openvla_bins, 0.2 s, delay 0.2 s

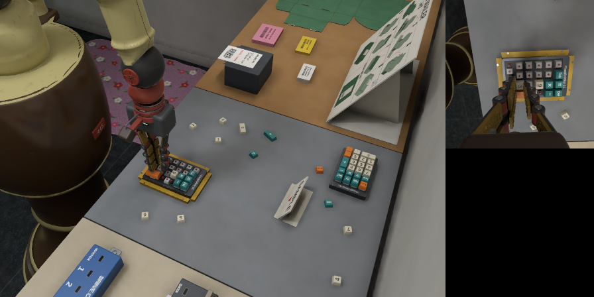R -150 32 953, -1 67 74, 90 33 -29, 13. Base. Camera 779, 0 -67 -74

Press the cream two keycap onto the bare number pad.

129 123 125 128 128 128 52 128 128 128
